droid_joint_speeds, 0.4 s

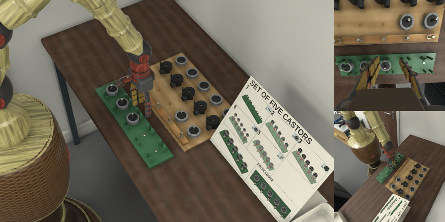R joints -13 15 38 102 0 25 -6, 495 106 91, 0 0 -100, 31 -95 0, 64. Torso joints 259. Base. Camera 314 -1071 1491, 14 62 -77, 97 -23 -1

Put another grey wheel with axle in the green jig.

[0.14, 0.38, -0.18, -0.50, 0.00, 0.30, -0.14, 0.52, 0.000, 0.000, 0.000, 0.000]
